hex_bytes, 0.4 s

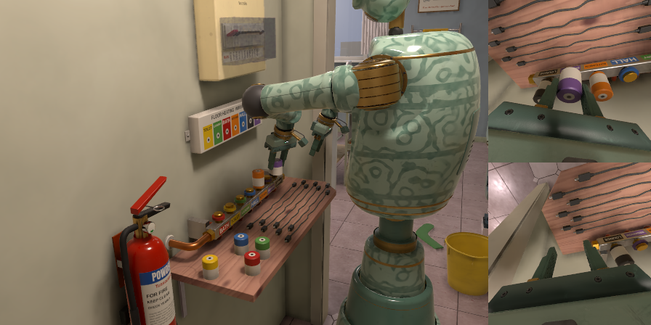R 262 464 1561, -30 94 16, -46 0 -89, 52. L 97 464 1406, -18 95 24, -80 0 -60, 41. Base. Camera 615, -1 31 95, 100 4 0

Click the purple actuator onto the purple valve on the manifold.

80080080080080080087D65386C9078067FB818FDF800800800
